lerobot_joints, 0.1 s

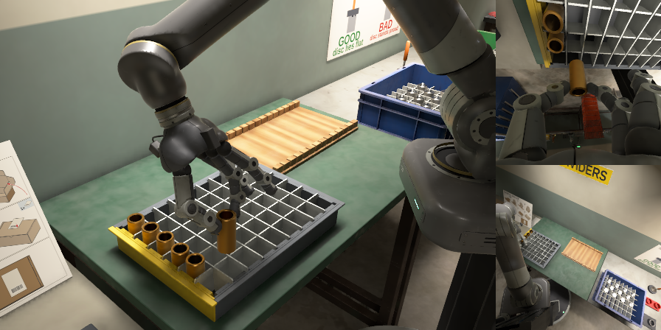R joints 2 33 19 93 -20 91 112, 513 172 1019, -42 18 -89, -56 -82 10, 27, tips 0 -26 175, 30 96 176, 0 24 177, -30 95 176. Torso joints 767. Base. Camera 433 822 1501, 5 -86 -51, -100 -7 2
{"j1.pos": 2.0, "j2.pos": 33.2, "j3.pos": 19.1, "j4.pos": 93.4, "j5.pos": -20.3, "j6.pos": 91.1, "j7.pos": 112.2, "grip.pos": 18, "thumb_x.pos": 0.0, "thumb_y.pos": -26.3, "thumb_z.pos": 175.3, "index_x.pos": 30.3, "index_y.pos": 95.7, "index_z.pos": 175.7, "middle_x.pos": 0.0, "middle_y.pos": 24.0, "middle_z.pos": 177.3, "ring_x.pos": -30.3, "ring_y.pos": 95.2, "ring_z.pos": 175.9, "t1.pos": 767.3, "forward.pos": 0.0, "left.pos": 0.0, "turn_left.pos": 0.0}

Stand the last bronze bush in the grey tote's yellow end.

{"j1.pos": -0.2, "j2.pos": 35.4, "j3.pos": 18.9, "j4.pos": 90.1, "j5.pos": -18.6, "j6.pos": 90.6, "j7.pos": 115.7, "grip.pos": 8, "thumb_x.pos": 0.0, "thumb_y.pos": -3.0, "thumb_z.pos": 166.3, "index_x.pos": 30.3, "index_y.pos": 95.5, "index_z.pos": 175.8, "middle_x.pos": 0.0, "middle_y.pos": -10.0, "middle_z.pos": 161.3, "ring_x.pos": -30.3, "ring_y.pos": 94.9, "ring_z.pos": 176.0, "t1.pos": 767.4, "forward.pos": 0.1, "left.pos": 0.0, "turn_left.pos": 0.0}
